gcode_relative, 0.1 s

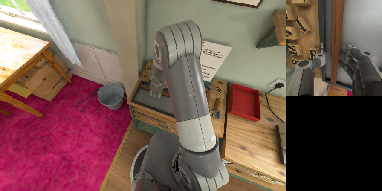R 531 257 49, 27 0 -96, -96 2 -27, 29, tips 0 -27 175, 30 26 178, 0 25 178, -30 25 178. Base. Camera 1 180 878, 47 17 -87, 35 -94 0

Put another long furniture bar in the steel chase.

G91 G1 X6.5 Y-0.6 Z-0.2 A0.0 B0.0 C0.0 S29.8
